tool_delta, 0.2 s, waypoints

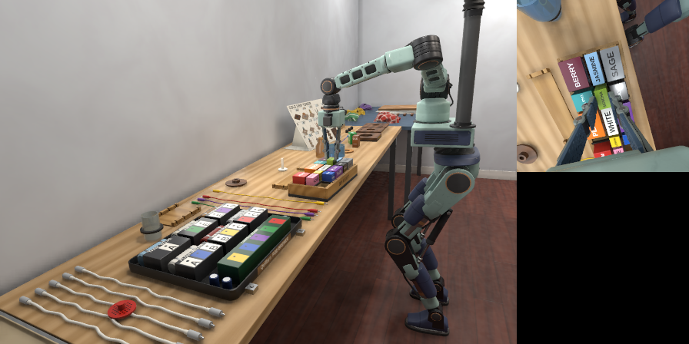R 283 356 1424, -1 100 0, 84 1 -54, 27. Base. Camera 1235, -2 28 96, 100 7 0

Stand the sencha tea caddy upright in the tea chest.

R500500513500500500494
